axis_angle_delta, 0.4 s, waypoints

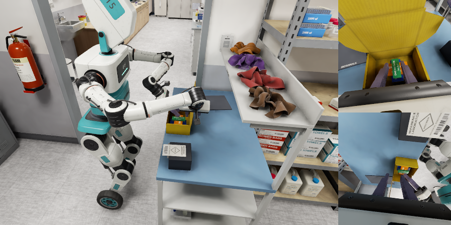R 551 -196 1025, -1 62 -78, -100 -2 0, 41. L 467 -24 908, 67 1 -74, 2 -100 1, 44. Base. Camera 521 -1021 1621, -9 81 -58, 99 12 2

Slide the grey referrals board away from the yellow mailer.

right position: 0.0 0.0 0.0
left position: 0.6 8.2 2.1; rotation: -0.33 0.77 0.54 6.7; gripper: 6.2
